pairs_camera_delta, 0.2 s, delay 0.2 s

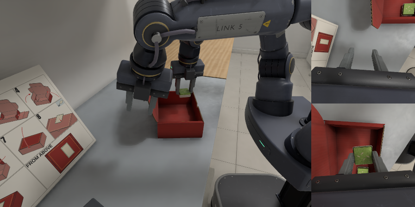R 110 -52 757, 0 75 67, 99 -10 11, 42. L -39 10 489, -16 64 75, 98 19 5, 42. Base. Camera 468, -2 -85 -53

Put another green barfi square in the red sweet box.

R: position x=+3 y=+58 z=-9 rotation rx=+0.1 ry=+6.7 rz=+4.2 grip=-2 | L: position x=+0 y=+0 z=+0 | base forward=+0 left=+0 turn_left=+0.0
